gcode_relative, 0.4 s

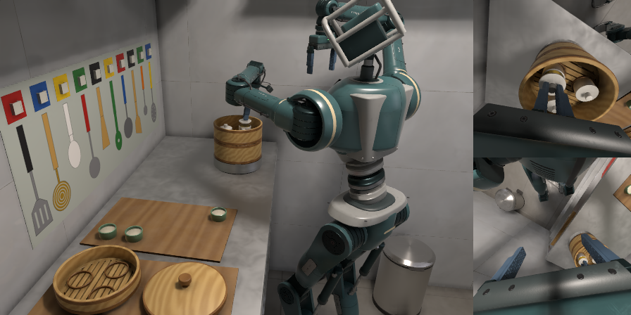R 278 -79 451, 0 0 -100, 0 100 0, 110. L 566 44 212, 9 15 -98, -86 51 0, 14. Base. Camera -636 999 711, 73 -55 -41, -60 -80 1

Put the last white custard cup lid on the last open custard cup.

T2 G91 G1 X0.1 Y-0.5 Z-18.7 A0.0 B0.0 C0.0 S9.2
